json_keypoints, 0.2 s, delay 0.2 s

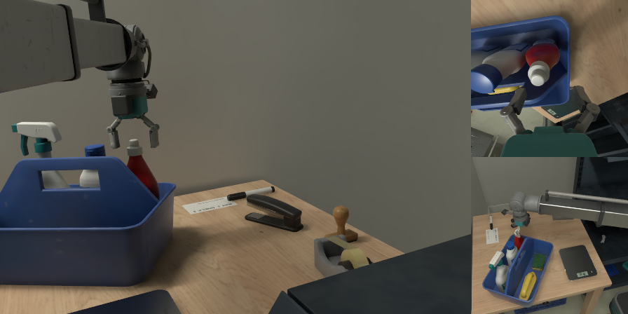R 442 859 218, 0 0 -100, 81 -59 0, 70. Camera 282 -23 400, 38 90 -24, 91 -40 -7
{"arm": {"points": [441.8, 859.3, 338.1, 406.2, 885.7, 217.9, 478.6, 832.6, 218.3]}}

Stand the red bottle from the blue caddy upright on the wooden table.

{"arm": {"points": [450.1, 900.2, 338.8, 412.3, 923.5, 218.6, 489.2, 877.1, 219.0]}}
